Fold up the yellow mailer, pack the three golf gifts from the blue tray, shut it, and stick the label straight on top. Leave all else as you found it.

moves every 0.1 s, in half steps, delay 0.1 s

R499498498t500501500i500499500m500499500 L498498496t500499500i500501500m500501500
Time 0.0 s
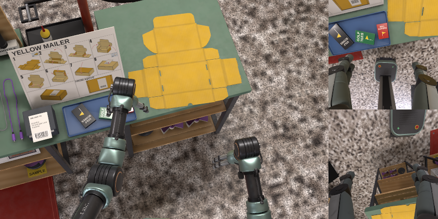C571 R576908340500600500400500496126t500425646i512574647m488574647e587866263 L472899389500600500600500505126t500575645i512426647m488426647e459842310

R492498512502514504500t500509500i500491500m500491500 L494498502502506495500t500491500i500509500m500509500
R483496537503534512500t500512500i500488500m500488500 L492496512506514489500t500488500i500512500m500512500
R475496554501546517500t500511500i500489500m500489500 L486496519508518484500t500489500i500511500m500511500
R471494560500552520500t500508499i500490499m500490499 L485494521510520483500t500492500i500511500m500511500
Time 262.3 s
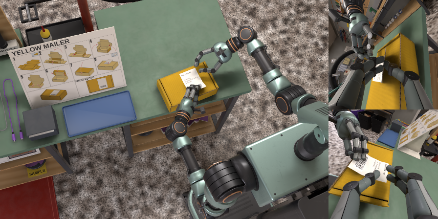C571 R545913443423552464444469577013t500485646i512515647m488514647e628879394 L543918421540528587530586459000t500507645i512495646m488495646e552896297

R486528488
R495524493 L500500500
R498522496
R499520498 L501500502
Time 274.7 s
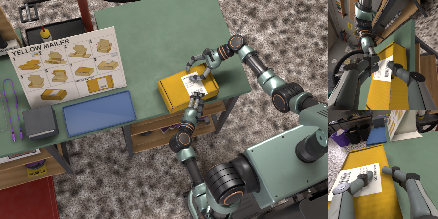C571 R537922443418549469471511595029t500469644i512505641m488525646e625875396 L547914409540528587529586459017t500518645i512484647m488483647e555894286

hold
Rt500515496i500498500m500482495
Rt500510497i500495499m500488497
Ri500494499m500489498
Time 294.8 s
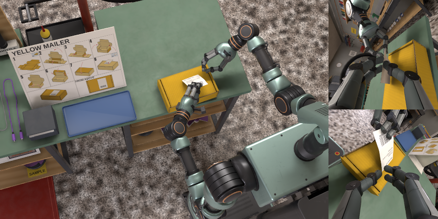C571 R554911442435566462424447537003t500489646i512510647m488509647e628878394 L543905418543524587526589463000t500507644i512495645m488496646e549896294

L494494511504506500500
L494494516505504502500
L492496518
L494498518503500501500
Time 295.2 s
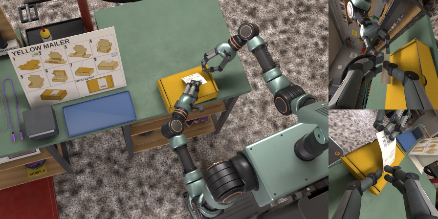C571 R553911442435566462424447537003t500489646i512510647m488509647e628878394 L542905421545522587524590465000t500507644i512495645m488496646e547896298

L495500515
L498504510
L499506503
L503510497497500499500
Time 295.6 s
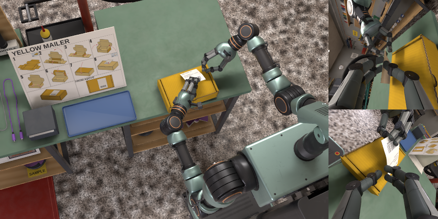C571 R554911442435566462424447537003t500489646i512510647m488509647e628878394 L540905424545521587524591466000t500507644i512495645m488496646e546896300

L503512492
L505516487496500500500
L506520484495500498500
L506522484495500498500
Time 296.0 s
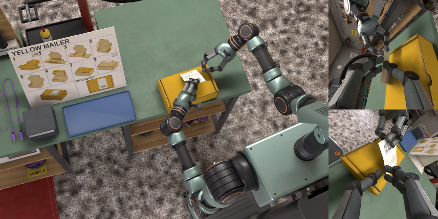C571 R553911442435566462424447537003t500489646i512510647m488509647e628879394 L541909422545523586525590463000t500507644i512495645m488496646e547896299

L505524485492502497500
L505524487490502498500
L504522490490502498500
L505520491490500498500
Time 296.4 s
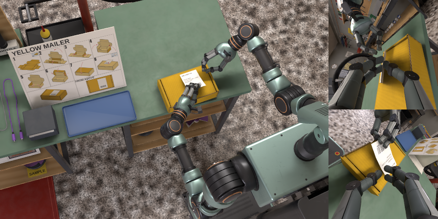C571 R553911442435566462424447537003t500489646i512510647m488509647e628878394 L542914420546527585526587458000t500507644i512495645m488496646e547896297

L504516494492500497500
L503510497494502496500
L501506497495502498500
hold
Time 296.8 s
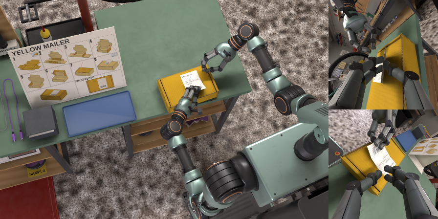C571 R554911442435566462424447537003t500489646i512510647m488509647e628878394 L542917419548530583528584453000t500507644i512495645m488496646e546896298

hold
hold
hold
R478504494
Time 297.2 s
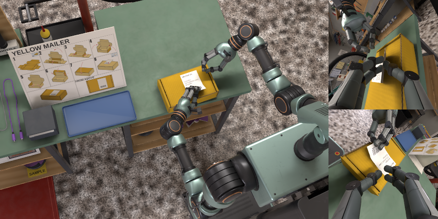C571 R554911442435566462424447537003t500489646i512510647m488509647e628878394 L542918419548531582528583452000t500507644i512495645m488496646e546896298

R457510490
R444514486
R447514487
R453518487
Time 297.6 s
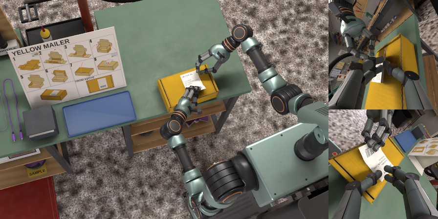C571 R545914440436566461424447537003t500489646i512510647m488509647e622875394 L542918419548531582528583452000t500507644i512495645m488496646e547896298

R457522485 Lm500519489
R474524489
R491520495
R504518498
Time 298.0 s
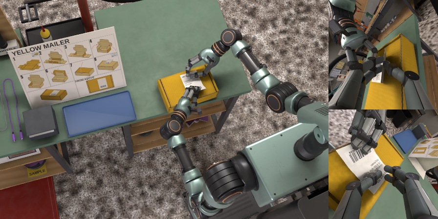C571 R537918438436566461424447537003t500489646i512510647m488509647e619872394 L542918419548531582528583452000t500507644i512495645m488496646e547896298

R504518500
R503522501t500497501
R503526501
R504530500t500492504
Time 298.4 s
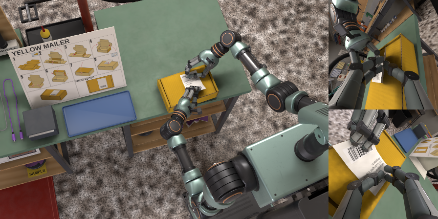C571 R537920438435565461424446536000t500495643i512510647m488510647e619872395 L542917419548531582528584453000t500507644i512495645m488496646e546896298

R504536500t500491504
R503538501t500489505
R503542501t500487506
Rt500485506
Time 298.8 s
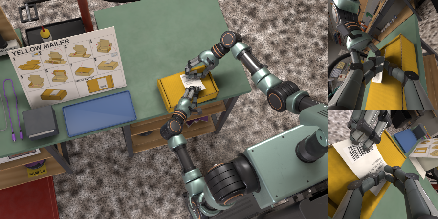C571 R537921438434565462425444536000t500496642i512510647m488511646e619871396 L543917419547531583527584453000t500507644i512496645m488495646e546896299

Rt500484507
Rt500482507m500497501
Rt500480508
Rt500478508
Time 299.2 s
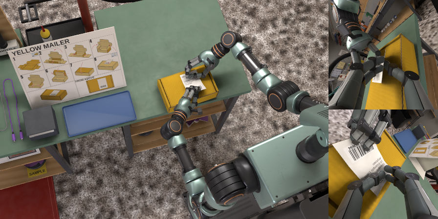C571 R537921438434564462425444536000t500496642i512510647m488511646e619871396 L543917419547531583527584453000t500507644i512496645m488495646e546896299

Rt500477508
Rt500476508m500497500 L500500500t500487494i500510495m500516492
Rt500474508 L499494503t500496498i500504498m500506497
Rt500473508m500497500 L498488505t500501500i500499500m500499500
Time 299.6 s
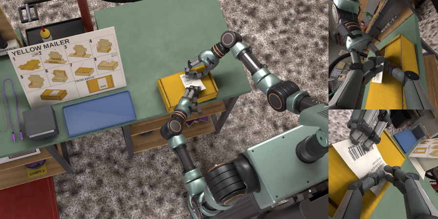C571 R537921438434565462425444536000t500495643i512510647m488511647e619871396 L543917419547531583527584453000t500507645i512495645m488495647e546896299

Rt500472508 Lt500502500i500498500m500498500
Rt500471508m500497500 Lt500503500i500496500m500497500
Rt500470508 L499500503t500504500i500495500m500496500
Rt500469508 L499500503t500509500i500492501m500491500
